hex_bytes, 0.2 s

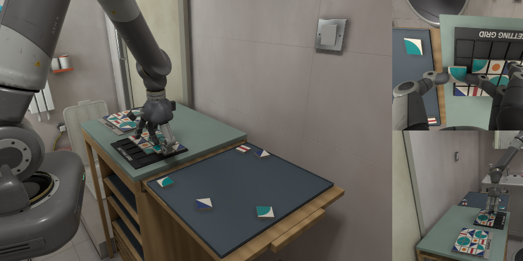R -138 442 862, -3 100 4, -57 -5 82, 32, tips 0 -30 158, 30 113 166, 0 25 160, -30 113 166. Base. Camera 1341, -1 41 91, 100 3 0

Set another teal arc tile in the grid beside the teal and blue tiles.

85D8AD886800800800E39800800800800800800800800800800800800800800800
